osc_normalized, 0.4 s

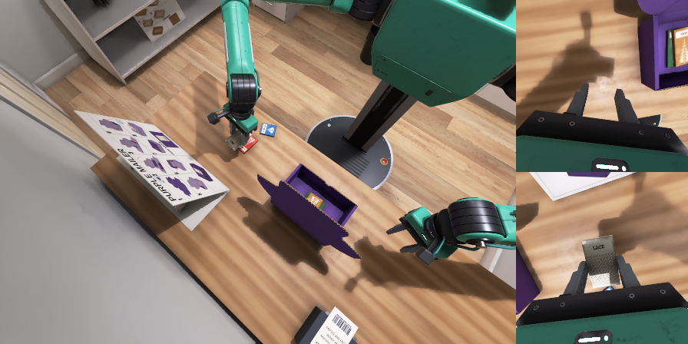R 611 -330 930, 17 -3 -98, -11 -99 1, 48. L 582 239 968, 19 -7 -98, -35 -94 0, 45. Base. Camera 864 -19 1628, -26 -23 -94, -65 76 -1

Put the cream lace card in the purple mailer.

[0.003, 0.572, 0.069, -0.003, 0.003, 0.044, 0.22, 0.000, 0.002, -0.001, 0.000, 0.000, 0.000, 0.19, 0.000, 0.000, 0.000]
